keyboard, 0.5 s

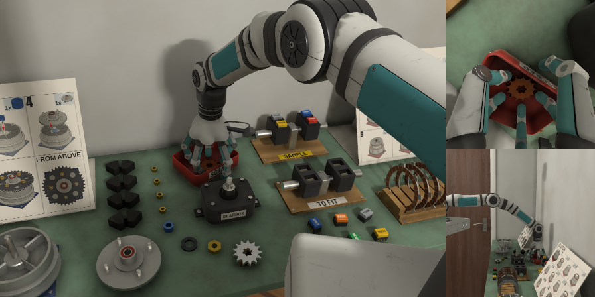R -12 643 779, -1 100 -1, -93 -1 -38, 63, tips 0 -39 146, 59 -19 147, 22 29 146, -23 35 147, -36 -11 145. Base. Camera 664, 2 61 79, 100 -4 0

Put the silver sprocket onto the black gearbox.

> d1 r44 s1 z8 thumb 0 -2 1 middle 3 5 1 ring -1 -1 0
